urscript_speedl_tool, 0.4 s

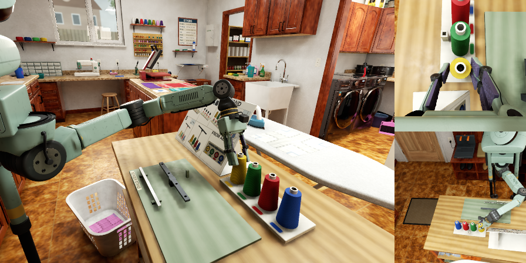R 154 343 648, 23 87 -44, -89 0 -46, 45. Base. Camera 448, 1 36 93, 100 -2 0

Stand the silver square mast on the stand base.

speedl(in_tool([0.000, 0.000, 0.000, 0.00, 0.00, 0.00]), a=5)
rq_move(136)
set_base([0.000, 0.000, 0.000])
